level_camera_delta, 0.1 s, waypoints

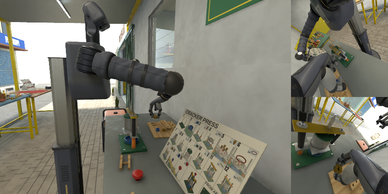R 68 290 937, 1 100 1, -78 0 63, 24, tips 15 26 124, 24 65 125, 6 65 125, -10 43 56, -22 42 51. L -111 135 1207, 0 100 0, 10 0 99, 20, tips 16 -22 107, 17 -72 108, 6 -43 74, -10 -40 66, -21 -39 60. Base. Camera 466, 0 17 98, 100 -1 0

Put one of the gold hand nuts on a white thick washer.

R454463461500474501486t501515496i498492498m500493497r500500500l500500500 L500500500500500500499t500500499i499500500m500500500r500499499l501500499 B500500499
